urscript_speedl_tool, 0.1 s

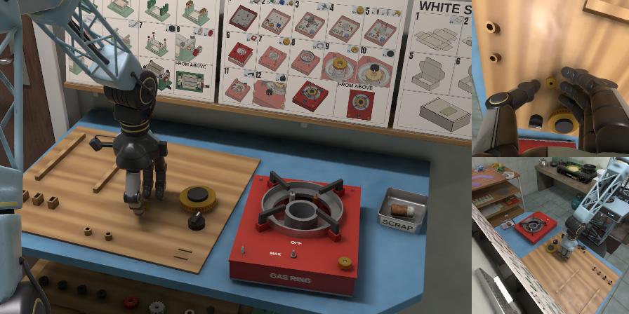R -209 815 1081, 0 100 -1, 15 1 99, 36, tips 0 -31 176, 30 28 178, 0 29 178, -30 28 178. Camera 857, 0 55 84, 100 0 0

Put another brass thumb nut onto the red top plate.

speedl(in_tool([-0.001, 0.002, 0.025, 0.00, 0.00, 0.00]), a=5)
rq_move(206)
set_thumb([0.000, 0.036, 0.000])
set_index([0.000, -0.037, 0.000])
set_middle([0.000, -0.034, 0.000])
set_ring([0.000, -0.030, 0.000])
